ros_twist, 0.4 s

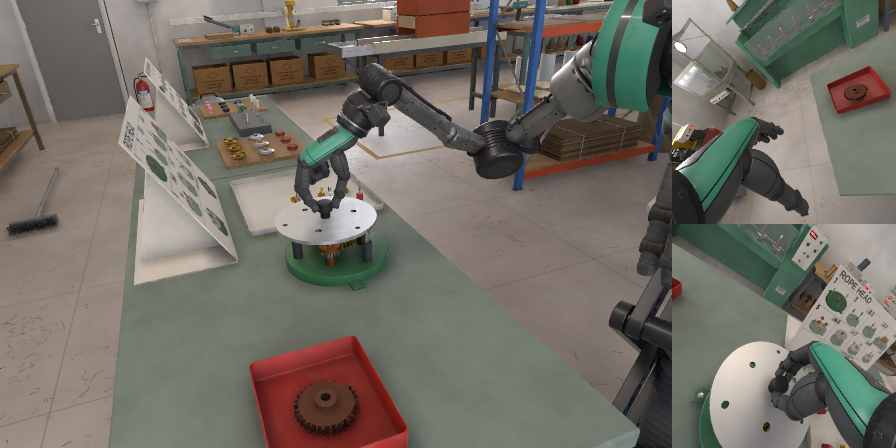R 444 -526 124, 1 0 -100, 83 -56 1, 19, tips 16 28 124, 24 63 125, 6 62 125, -10 43 56, -22 42 51. L 460 0 264, 0 0 -100, -100 0 0, 96, tips 15 12 123, 21 -106 124, 4 -106 125, -13 -107 122, -28 -104 102. Camera 891 87 468, -54 -71 -46, -77 63 -6

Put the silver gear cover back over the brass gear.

right_twist: {linear: {x: -0.037, y: -0.003, z: -0.010}, angular: {x: 0.00, y: 0.00, z: 0.00}}
right_gripper: {position: 0.004}
right_thumb: {thumb_x: 0.000, thumb_y: 0.000, thumb_z: 0.000}
right_index: {index_x: 0.000, index_y: 0.000, index_z: 0.000}
right_middle: {middle_x: 0.000, middle_y: 0.000, middle_z: 0.000}
right_ring: {ring_x: 0.000, ring_y: 0.000, ring_z: 0.000}
right_little: {little_x: 0.000, little_y: 0.000, little_z: 0.000}
left_twist: {linear: {x: 0.000, y: 0.000, z: 0.000}, angular: {x: 0.00, y: 0.00, z: 0.00}}
left_gripper: {position: 0.096}
left_thumb: {thumb_x: 0.000, thumb_y: 0.000, thumb_z: 0.000}
left_index: {index_x: 0.000, index_y: 0.000, index_z: 0.000}
left_middle: {middle_x: 0.000, middle_y: 0.000, middle_z: 0.000}
left_ring: {ring_x: 0.000, ring_y: 0.000, ring_z: 0.000}
left_little: {little_x: 0.000, little_y: 0.000, little_z: 0.000}
